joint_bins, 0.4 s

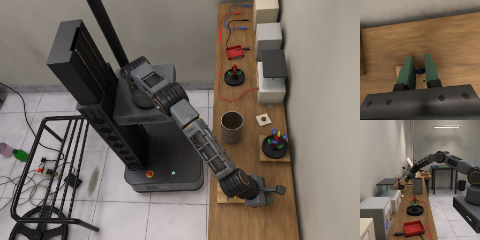R joints 55 61 51 39 50 106, 529 -508 49, 60 -2 -80, -3 -100 0, 20. Torso joints 462. Base. Camera 376 -771 1028, -13 52 -84, 99 1 -15

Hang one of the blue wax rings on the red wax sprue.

121 90 160 122 134 137 52 128 128 128 128
